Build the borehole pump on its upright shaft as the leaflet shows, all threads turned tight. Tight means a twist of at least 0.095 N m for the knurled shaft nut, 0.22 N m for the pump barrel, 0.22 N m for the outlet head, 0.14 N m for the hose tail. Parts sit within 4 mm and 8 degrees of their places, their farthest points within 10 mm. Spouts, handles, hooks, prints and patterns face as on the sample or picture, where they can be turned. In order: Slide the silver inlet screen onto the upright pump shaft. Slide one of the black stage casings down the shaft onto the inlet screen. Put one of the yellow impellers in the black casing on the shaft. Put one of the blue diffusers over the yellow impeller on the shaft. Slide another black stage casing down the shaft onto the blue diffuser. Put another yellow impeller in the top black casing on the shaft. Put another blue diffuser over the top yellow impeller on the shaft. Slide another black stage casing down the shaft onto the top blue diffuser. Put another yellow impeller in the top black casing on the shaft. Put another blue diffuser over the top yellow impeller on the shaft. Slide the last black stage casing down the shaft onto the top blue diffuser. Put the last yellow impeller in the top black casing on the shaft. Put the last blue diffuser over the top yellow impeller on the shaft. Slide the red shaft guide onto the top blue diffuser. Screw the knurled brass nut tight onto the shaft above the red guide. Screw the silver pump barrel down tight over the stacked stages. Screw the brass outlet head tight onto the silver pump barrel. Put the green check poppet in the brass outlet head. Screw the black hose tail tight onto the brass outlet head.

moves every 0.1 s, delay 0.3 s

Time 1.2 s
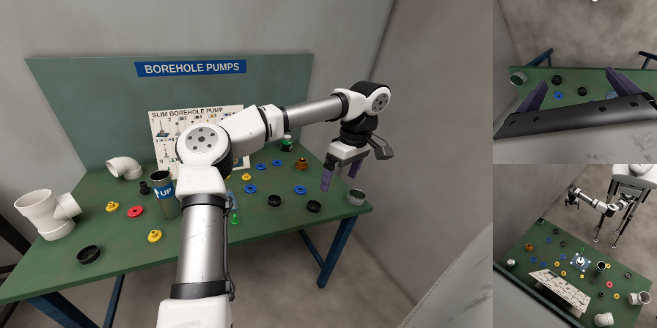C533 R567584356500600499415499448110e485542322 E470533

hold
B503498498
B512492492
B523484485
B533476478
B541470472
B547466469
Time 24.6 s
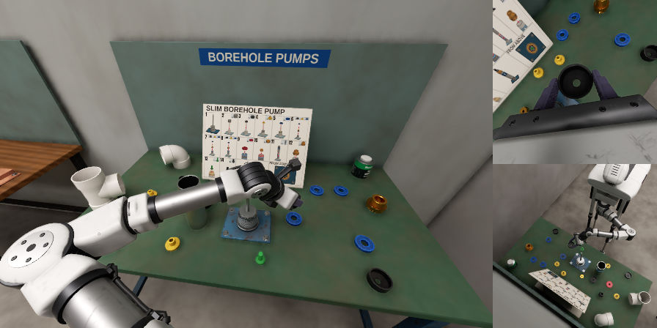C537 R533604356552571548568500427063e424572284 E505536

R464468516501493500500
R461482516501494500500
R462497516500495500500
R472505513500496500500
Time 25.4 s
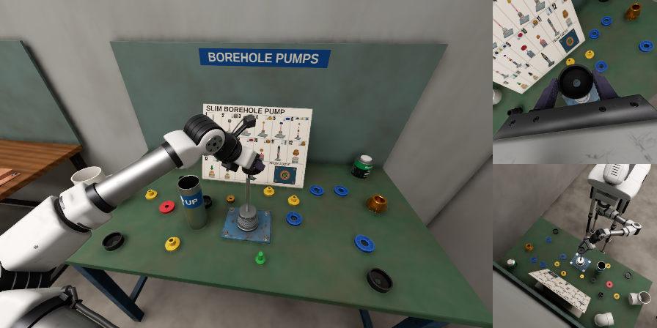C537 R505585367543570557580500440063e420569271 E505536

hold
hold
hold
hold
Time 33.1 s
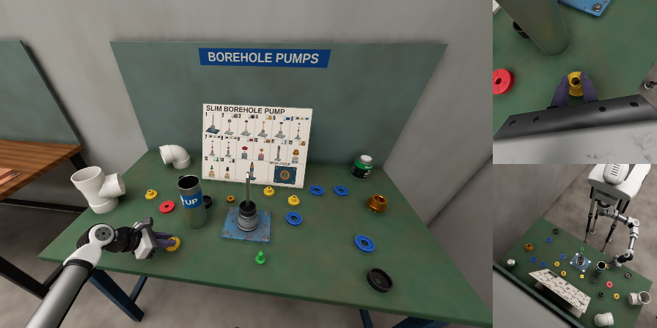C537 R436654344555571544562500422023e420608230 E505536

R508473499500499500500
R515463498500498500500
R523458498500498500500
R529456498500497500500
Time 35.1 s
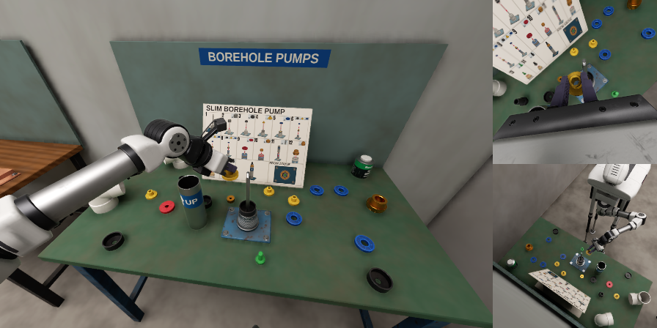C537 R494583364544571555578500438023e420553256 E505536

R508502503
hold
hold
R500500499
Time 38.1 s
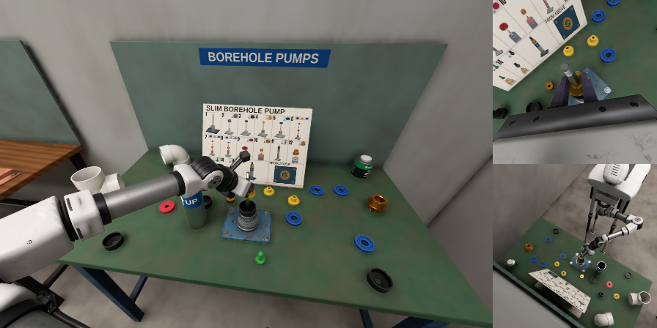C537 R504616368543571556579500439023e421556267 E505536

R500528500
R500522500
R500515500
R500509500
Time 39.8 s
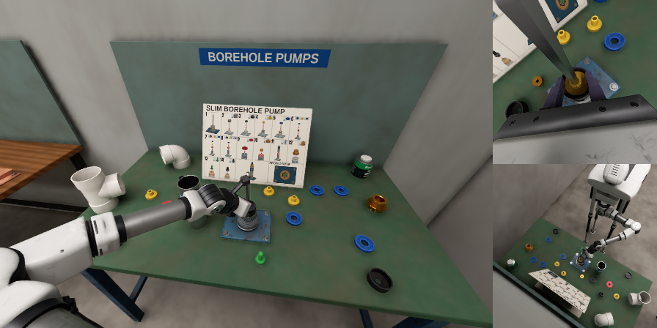C537 R503632368543570557580500440040e420566270 E505536

R497485476500501500540
R515491481500501500540
R534498488500500500540
R548503492500500500540
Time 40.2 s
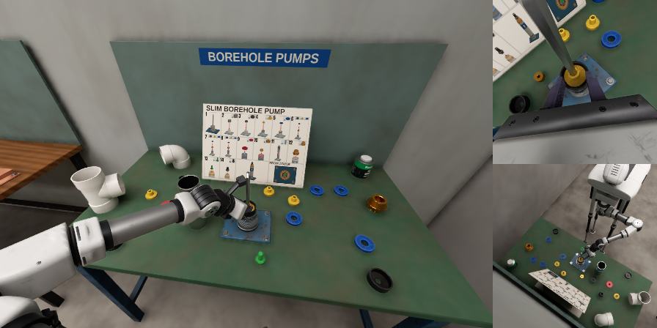C537 R500627360543570557580500440040e418562260 E505536

R553508497500500500540e509522547
R553513503500499500531e517527556
R550519511
R545525518
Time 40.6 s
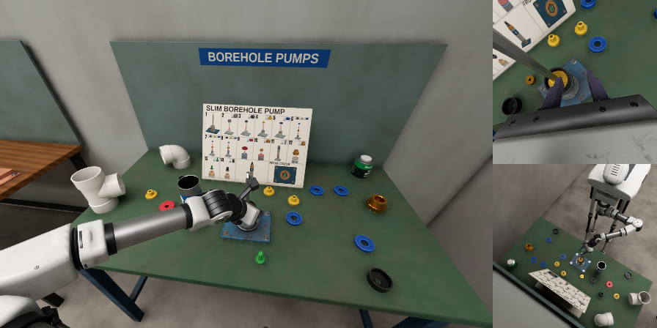C537 R518627356543570557580500439067e420567273 E505536

R540528523
R537531526
R533531527e530527535
R529532524e528524528
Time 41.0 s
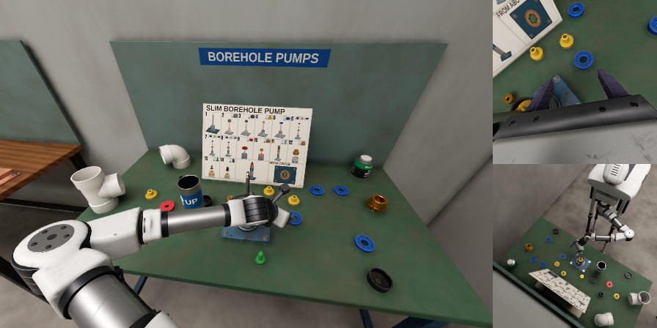C537 R538637363542571557580500440083e431582297 E505536

R520528518e521521518
R509521509
R502512503
R500505501
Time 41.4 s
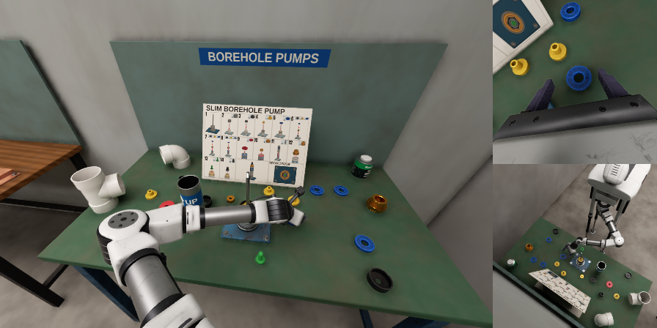C537 R551651374542571557580500440083e443593309 E505536

R499502500
hold
hold
R500500500
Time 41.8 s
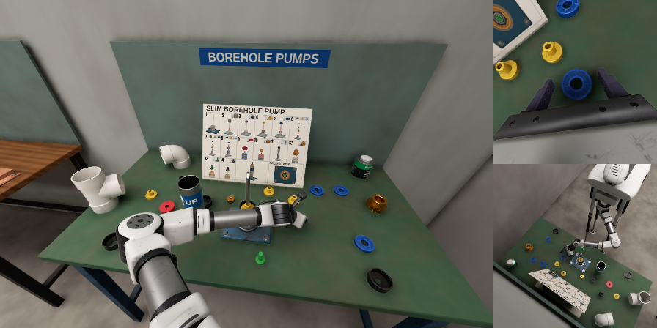C537 R551654374542571557580500440083e444596310 E505536

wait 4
R500504500
R500509501
R500511501
R501511500
hold
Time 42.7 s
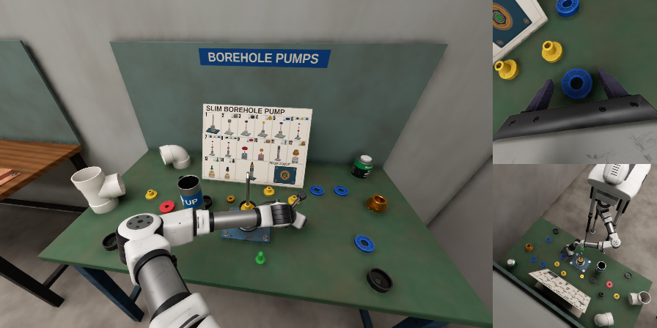C537 R551656374542571557580500440083e444597309 E505536

R500502500
hold
R500500500500500500471
hold
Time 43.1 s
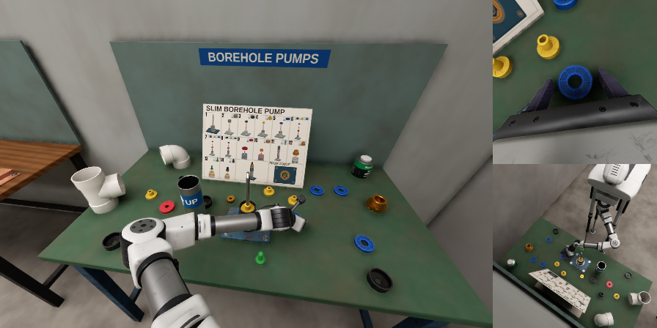C537 R551659375542571557580500440083e444599309 E505536

hold
hold
hold
hold
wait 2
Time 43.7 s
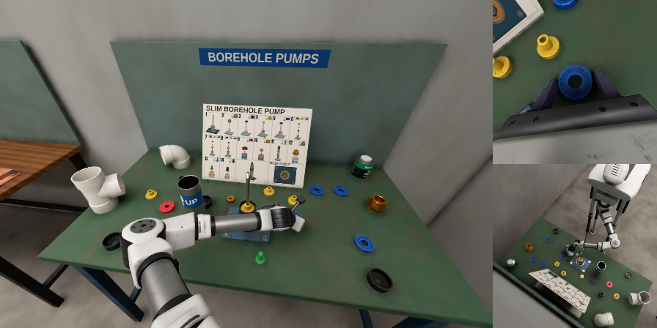C537 R551659374542571557580500440063e444599309 E505536

R500496500
R499490500
R497479500e497483501
R495466499e494472500
R491456498e492466497
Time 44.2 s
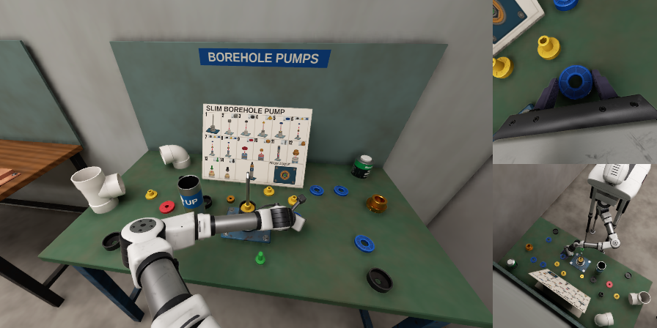C537 R551656375542571557580500440063e444598309 E505536

R487452498e488461492
R485450498e486458488
R484449498
R484449497
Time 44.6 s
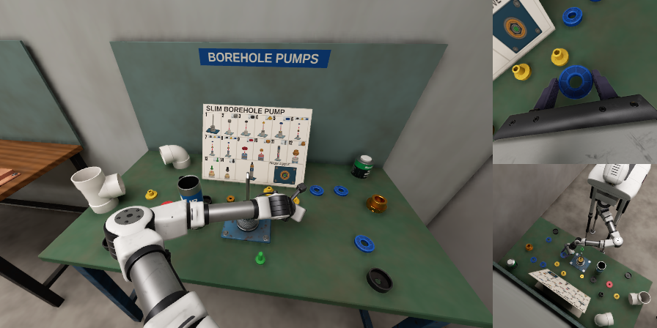C537 R547640374542571557580500440063e440584308 E505536

R484448498
R483449498
R481450498
R477453497
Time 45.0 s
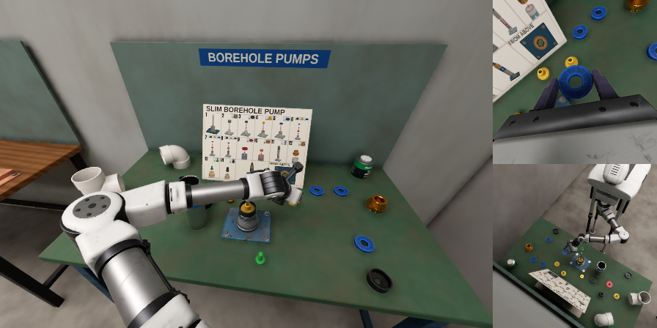C537 R539615373542571557580500440063e435568300 E505536

R471457497
R463463497
R456471496
R454481495
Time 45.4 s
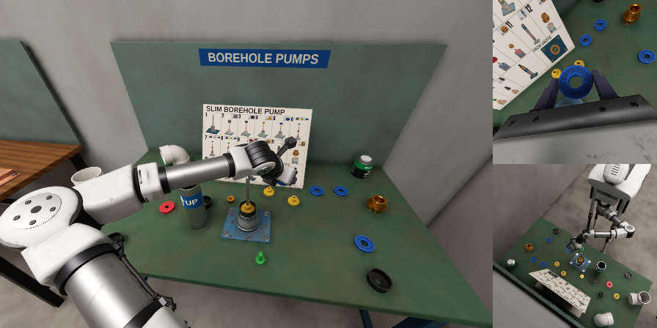C537 R530597371542571557580500440063e430558289 E505536

R454492496
R461500497
R474504498
R486504499
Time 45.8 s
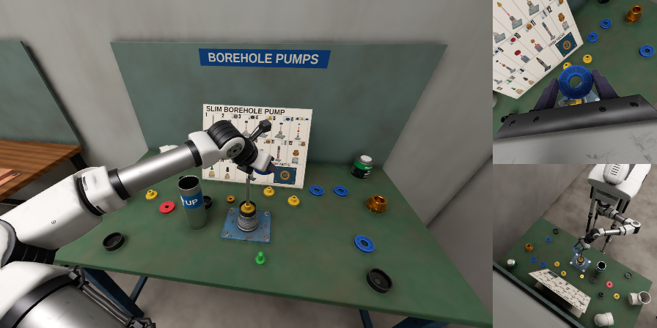C537 R511588369542570557580500440063e422561274 E505536

hold
hold
R500500500
hold
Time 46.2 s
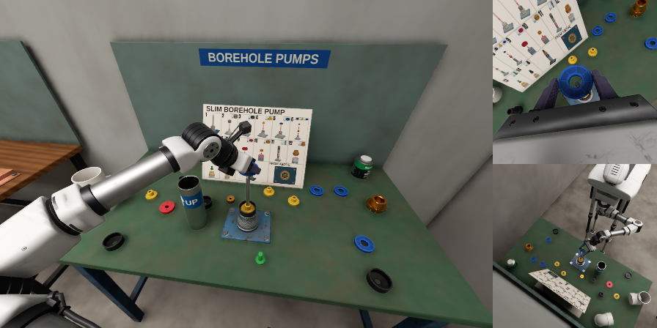C537 R503589368542570557580500440063e419564268 E505536

R500502500
R500507500
R500514501
R500520501
R500526500
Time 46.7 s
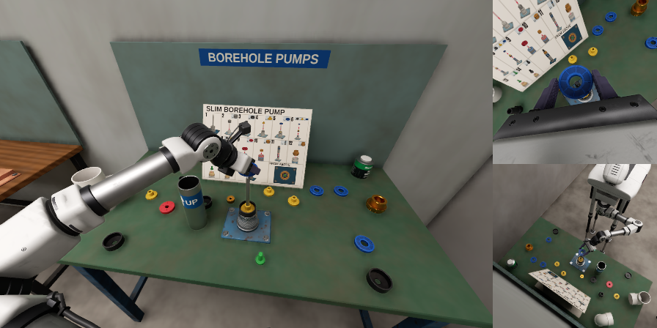C537 R503591368542570557580500440063e419565268 E505536

R500530500
R500532500
R500532500
R500532500
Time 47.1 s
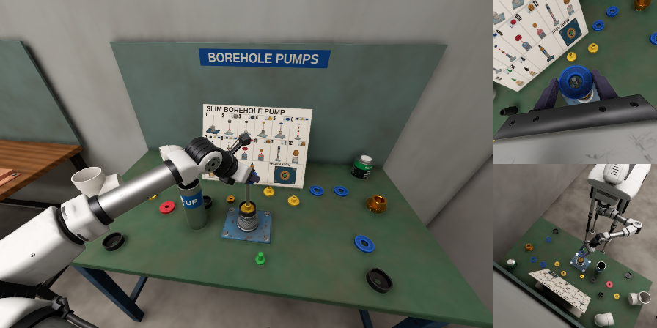C537 R503601368542570557580500440063e419570268 E505536

R500532500
R500532499
R500532499
R500528500
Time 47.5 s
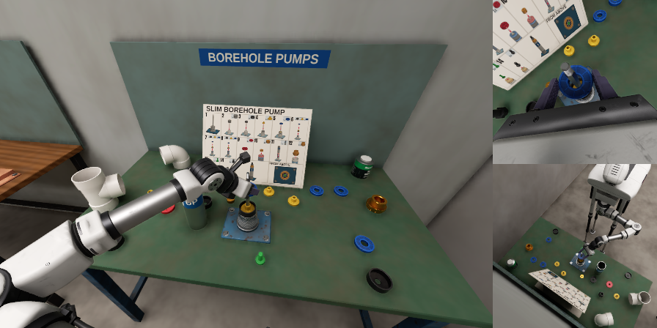C537 R504615368542570557580500440063e418576268 E505536

R500521501
R500516500e499504502
R500512500e500502500
R500509500
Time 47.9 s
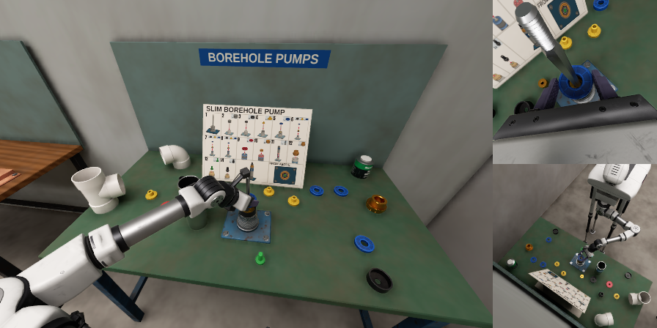C537 R504628368543570557580500440063e418583268 E505536

R499508500
R500506500
R500503500
hold
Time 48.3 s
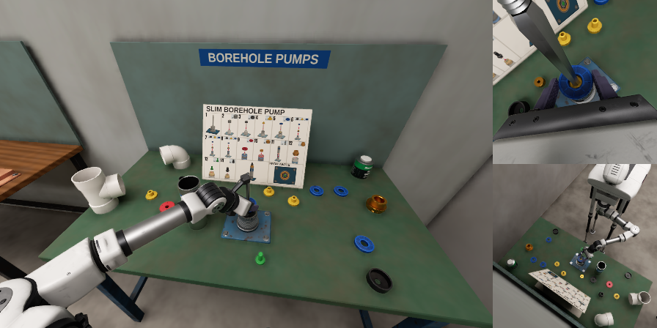C537 R504632368542570557580500440063e418585268 E505536

hold
R500501499499500500518
hold
hold
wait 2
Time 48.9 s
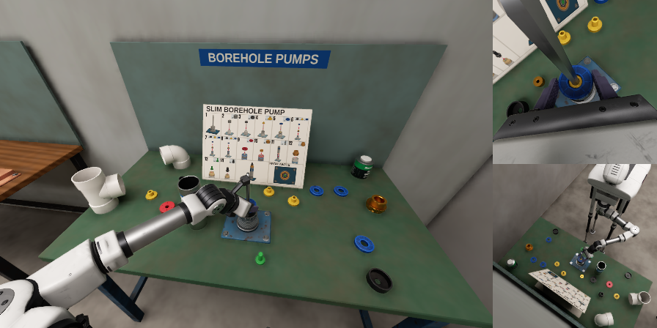C537 R504633368542570557580500440070e418585268 E505536

hold
R498498499
R496494495
R492486489
R486477482
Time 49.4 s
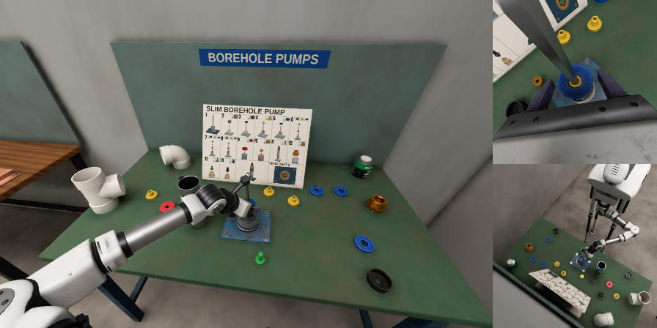C537 R503632368543571557580500440081e418585268 E505536

R485473477500500500503
R491475477
R506485481499500501500
R524497487498500501500
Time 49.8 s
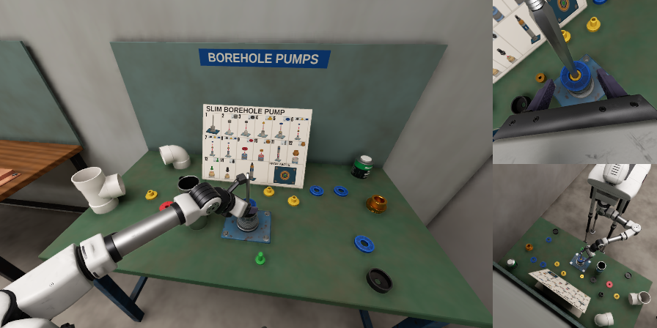C537 R499625362542571557580500440081e416579258 E505536

R539506492498500502500
R547511493498500502500
R550513493498500502500
R551512493497500502500
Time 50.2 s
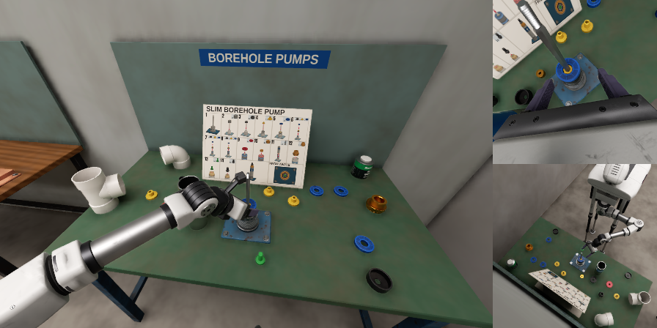C537 R507621355541572555580500440084e416575261 E505536

R551512492497500502500
R551513491498500501500e530505555
R551513490498500501500
R550512489497500502500
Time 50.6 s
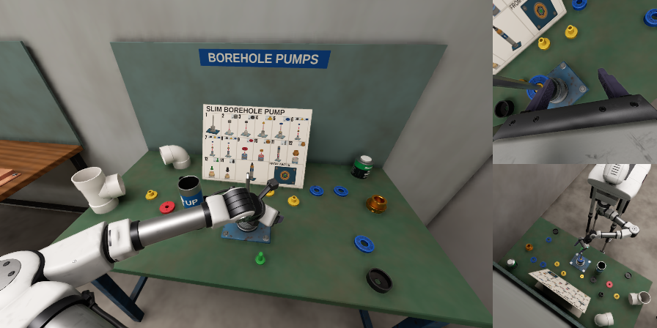C537 R526626352539576553580500440084e424577285 E505536

R549512486497500502500
R548513483498500502500
R547512481498500502500
R547512479498500502500
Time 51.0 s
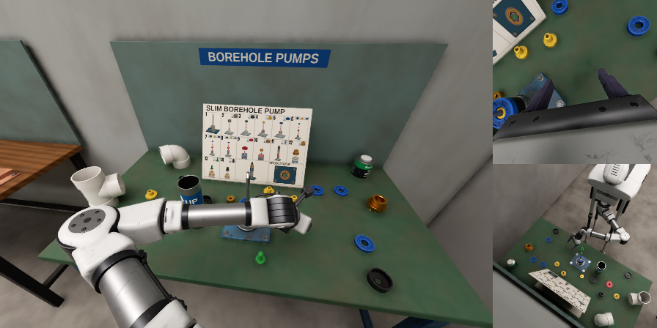C537 R551631347537579549580500441084e440580308 E505536

R546513476497500501500e554506532
R545512474497500501500
R543512473498500502500
R543513472498501502500
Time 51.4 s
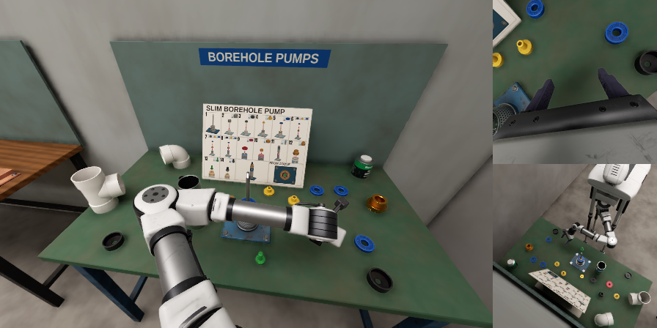C537 R569636340534581547580500441084e462583325 E505536

R544512473497500502500
R544511473497500502500
R541513474498500501500
R535515478498500501500
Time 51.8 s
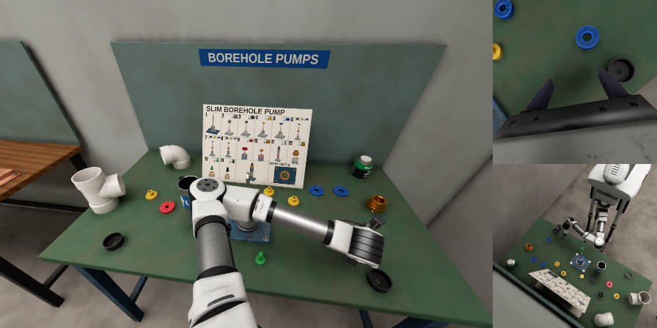C537 R591643327532584543580500441084e488588334 E505536

R525516485
R512515492
R503511498499500500500
R500505500
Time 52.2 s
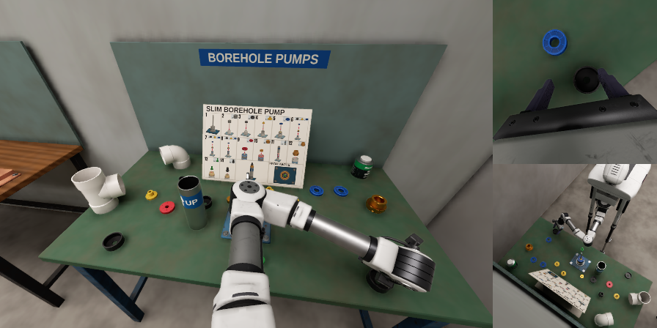C537 R606649318530586541581500441084e508593335 E505536

hold
R500500500
hold
hold
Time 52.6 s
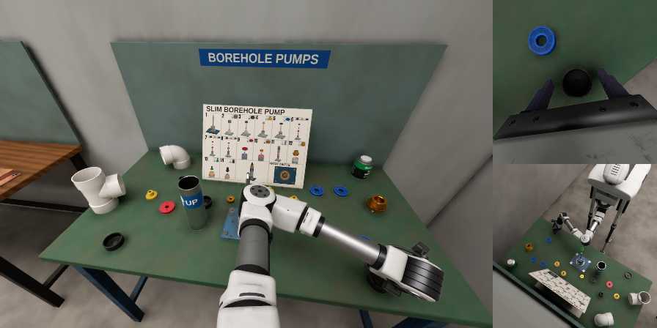C537 R607652318530587540581500441084e509595334 E505536

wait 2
R499506500
R499511500
R499513500
R500512500
R500508500
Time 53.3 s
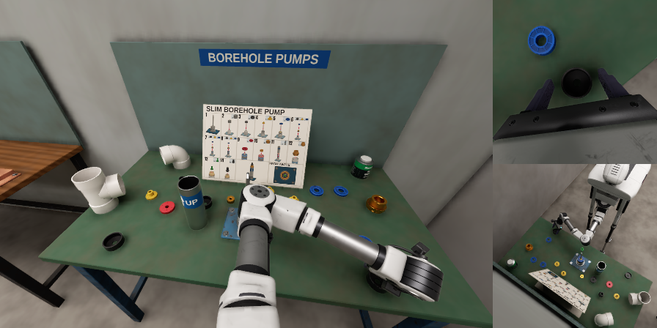C537 R606654318530587540581500441084e508596334 E505536

R500503500500501500500
hold
R500500500500500500471
hold
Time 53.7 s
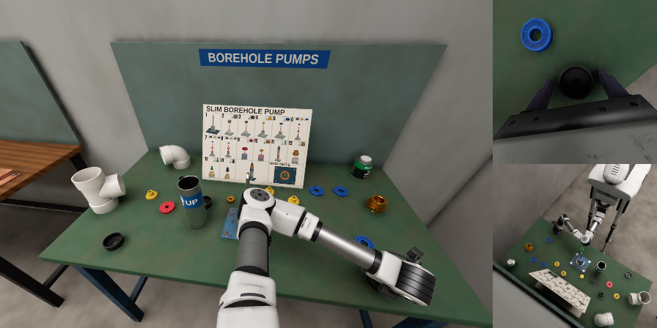C537 R606658317530587540580500441084e508598334 E505536

hold
hold
hold
hold
hold
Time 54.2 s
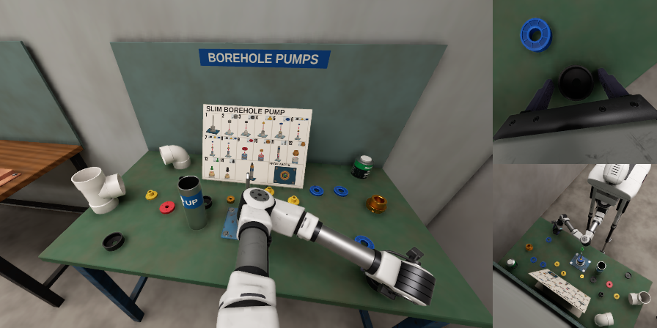C537 R606658317530587540580500440073e508598334 E505536

hold
R500498500500500500493
R499493500
R498486501
R492476504e492483503
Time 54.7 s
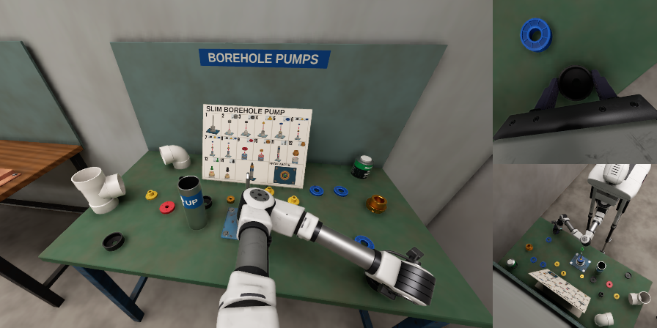C537 R606658317530587540580500440062e508597334 E505536

R484467508
R474464513
R467464517
R464466519
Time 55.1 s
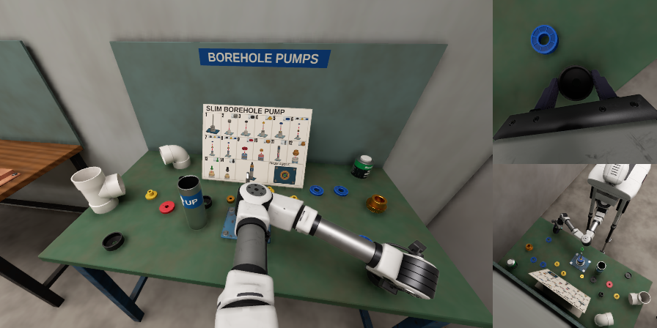C537 R603647319530587540580500440061e504590335 E505536

R464466519
R464466518
R464466518
R464467519
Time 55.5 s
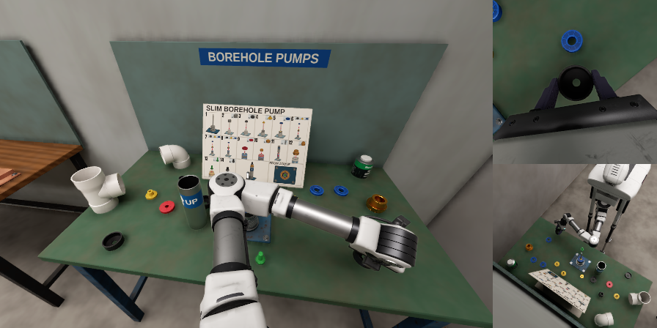C537 R588632327530587540580499440061e485582333 E505536

R464467520
R463468520
R462470520
R461471520
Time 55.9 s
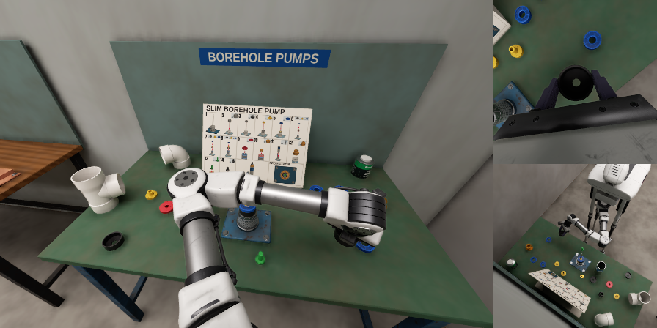C537 R572617335530587540580499440061e466576326 E505536

R460472521
R459474522
R458476522
R458477522
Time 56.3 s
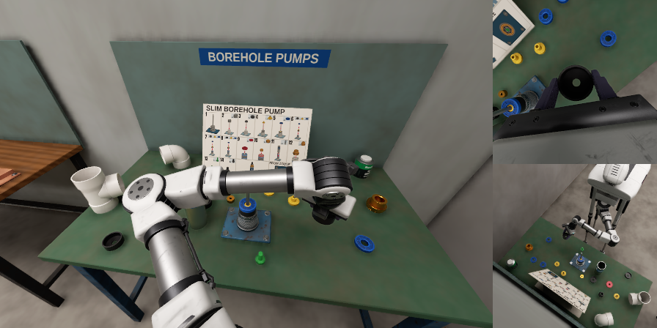C537 R552603344530587540580499440061e449573316 E505536

R458478522
R458478522e482504480
R457479523e484504481
R456483524e486503482
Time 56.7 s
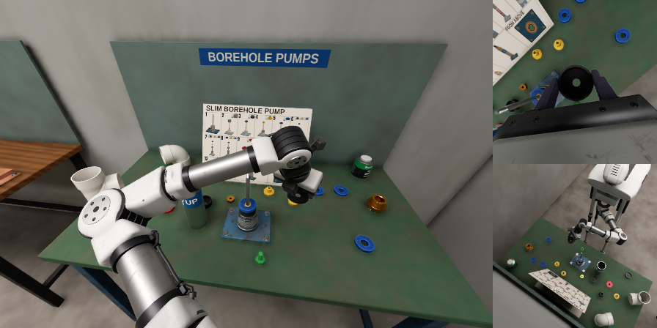C537 R536594352530587540580499440061e437574304 E505536

R455487524e486505482
R457493522e489508485
R461500520
R472503515501500501500
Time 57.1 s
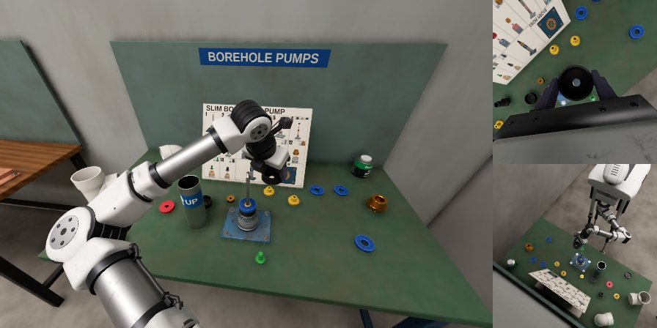C537 R514586363531586540580499440061e431576296 E505536

R483503510
R493501504
R498500501
hold
